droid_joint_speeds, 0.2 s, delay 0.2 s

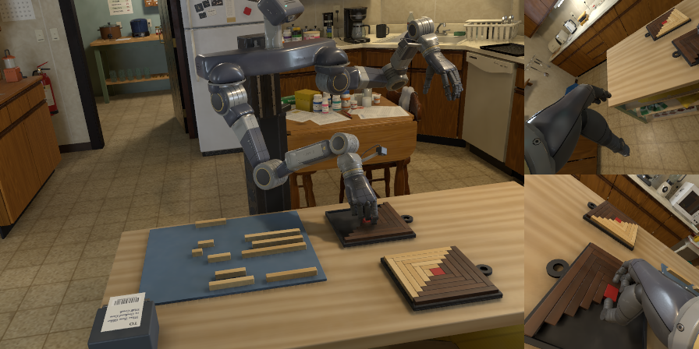R joints -19 42 -13 73 -14 -84 48, 605 -5 19, 3 12 -99, 95 -30 0, 20, tips 17 22 107, 17 71 108, 6 44 66, -10 42 59, -22 40 54. L joints 90 86 -46 101 88 -97 8, 393 432 284, 0 0 -100, -100 0 0, 96, tips 15 12 123, 21 -106 124, 4 -106 125, -13 -107 122, -28 -104 102. Torso joints 551. Base. Camera 1614 -761 696, -85 36 -38, 42 90 -8

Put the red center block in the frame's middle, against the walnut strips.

[0.19, -0.12, 0.05, 0.35, 0.06, -0.15, -0.25, 0.88, 0.000, 0.015, -0.002, 0.000, -0.013, 0.000, 0.000, -0.003, 0.020, 0.000, -0.003, 0.018, -0.001, -0.002, 0.015, 0.00, 0.00, 0.00, 0.01, 0.00, 0.00, 0.01, 0.00, 0.000, 0.000, 0.000, 0.000, 0.000, 0.000, 0.000, 0.000, 0.000, 0.000, 0.000, 0.000, 0.000, 0.000, 0.000, 0.000, 0.000, 0.000, 0.00]
